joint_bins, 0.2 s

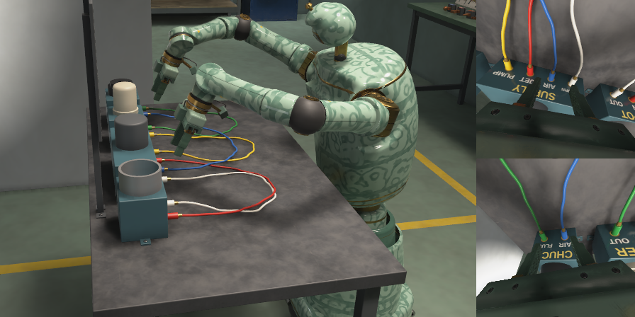R joints 135 42 -115 85 -117 88 -167, 674 -304 114, 40 -14 -90, -1 99 -16, 56. L joints 122 34 -94 87 -124 93 -152, 669 168 114, 42 -5 -90, 0 100 -6, 56. Torso joints 182. Base. Camera 870 1636 754, -23 -88 -41, -97 23 3

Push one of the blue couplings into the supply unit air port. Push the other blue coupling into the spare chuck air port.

147 153 130 155 132 139 126 157 145 145 128 157 129 145 130 157 126 128 128 128
